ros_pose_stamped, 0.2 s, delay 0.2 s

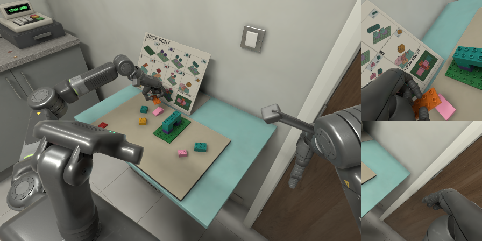R 421 -317 295, 0 0 -100, 100 0 0, 96, tips 15 -12 123, 21 106 124, 4 106 125, -13 107 122, -28 104 102. L 642 272 88, 2 0 -100, -82 57 -2, 7, tips 17 -30 107, 18 -62 108, 6 -43 66, -9 -40 59, -21 -40 54. Base. Camera 58 -241 681, 61 39 -69, 53 -85 -1
right_pose: {position: {x: 0.4207, y: -0.3172, z: 0.2954}, orientation: {x: -0.707, y: -0.707, z: 0.001, w: 0.001}}
right_gripper: {position: 0.0960}
right_thumb: {thumb_x: 0.0149, thumb_y: -0.0120, thumb_z: 0.1231}
right_index: {index_x: 0.0211, index_y: 0.1056, index_z: 0.1242}
right_middle: {middle_x: 0.0039, middle_y: 0.1063, middle_z: 0.1253}
right_ring: {ring_x: -0.0125, ring_y: 0.1067, ring_z: 0.1216}
right_little: {little_x: -0.0281, little_y: 0.1044, little_z: 0.1022}
left_pose: {position: {x: 0.6421, y: 0.2717, z: 0.0883}, orientation: {x: -0.465, y: 0.885, z: -0.005, w: 0.008}}
left_gripper: {position: 0.0071}
left_thumb: {thumb_x: 0.0174, thumb_y: -0.0303, thumb_z: 0.1069}
left_index: {index_x: 0.0178, index_y: -0.0616, index_z: 0.1083}
left_middle: {middle_x: 0.0062, middle_y: -0.0433, middle_z: 0.0664}
left_ring: {ring_x: -0.0094, ring_y: -0.0401, ring_z: 0.0593}
left_little: {little_x: -0.0212, little_y: -0.0398, little_z: 0.0541}
base: {forward: 0.0000, left: 0.0000, turn_left: 0.000}

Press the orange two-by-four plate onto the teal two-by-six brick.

right_pose: {position: {x: 0.4211, y: -0.3174, z: 0.2952}, orientation: {x: -0.707, y: -0.707, z: 0.001, w: 0.002}}
left_pose: {position: {x: 0.6088, y: 0.1959, z: 0.1039}, orientation: {x: -0.596, y: 0.803, z: -0.007, w: 0.006}}
left_gripper: {position: 0.0000}
left_thumb: {thumb_x: 0.0178, thumb_y: -0.0394, thumb_z: 0.1019}
left_index: {index_x: 0.0199, index_y: -0.0517, index_z: 0.1034}
left_middle: {middle_x: 0.0062, middle_y: -0.0443, middle_z: 0.0635}
left_ring: {ring_x: -0.0104, ring_y: -0.0411, ring_z: 0.0573}
left_little: {little_x: -0.0212, little_y: -0.0408, little_z: 0.0521}
